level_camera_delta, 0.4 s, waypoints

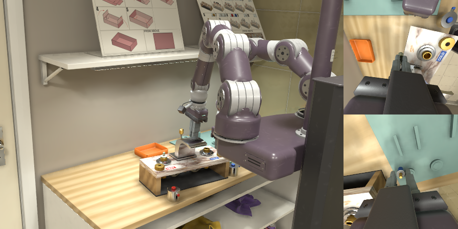R 248 634 1540, 0 100 0, 85 0 53, 28. L 115 528 1469, -5 99 12, 52 13 -85, 7. Base. Camera 686, 1 29 96, 100 -4 0

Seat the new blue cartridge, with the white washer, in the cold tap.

R500498499500500500479 L432535568517500506497 B500500500
